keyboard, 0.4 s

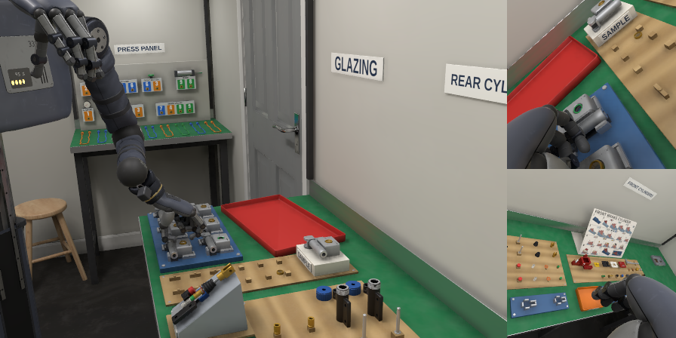R -280 55 758, 0 100 0, 90 0 -44, 96, tips 15 -12 123, 21 106 124, 4 106 125, -13 107 122, -28 104 102. L -197 524 1189, 2 100 0, -96 2 -27, 17, tips 17 -24 107, 17 -70 108, 7 -44 73, -10 -40 64, -22 -39 57. Base. Camera 566, -1 27 96, 100 3 0

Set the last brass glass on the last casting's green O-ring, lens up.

L> d15 r14 s7 e5 j1 x1 little 0 0 2
